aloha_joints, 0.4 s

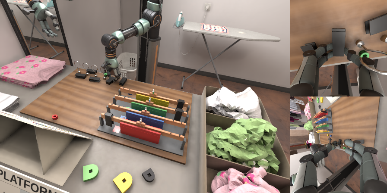R joints 44 -8 52 41 -98 77, 596 4 1116, -14 71 -69, 35 -61 -71, 32, tips 0 -25 145, 12 24 147, -12 24 146. L joints -2 -5 83 -5 -80 106, 397 202 849, 0 0 -100, 27 -96 0, 20, tips 0 20 146, 12 -19 147, -12 -17 147. Torso joints 937. Base. Camera 833 913 1397, -56 -53 -64, -73 69 6
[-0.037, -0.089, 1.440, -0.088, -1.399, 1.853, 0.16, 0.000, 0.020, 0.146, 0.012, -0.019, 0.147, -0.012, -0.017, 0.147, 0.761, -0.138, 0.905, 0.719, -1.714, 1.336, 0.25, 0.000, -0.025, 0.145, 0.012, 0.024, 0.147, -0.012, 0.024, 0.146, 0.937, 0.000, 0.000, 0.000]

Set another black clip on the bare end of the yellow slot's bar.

[-0.036, -0.087, 1.438, -0.088, -1.399, 1.853, 0.02, 0.000, -0.005, 0.134, 0.012, 0.000, 0.139, -0.012, 0.001, 0.140, 0.760, -0.138, 0.905, 0.719, -1.715, 1.336, 0.26, 0.000, -0.025, 0.145, 0.012, 0.024, 0.147, -0.012, 0.024, 0.146, 0.937, 0.000, 0.000, 0.000]
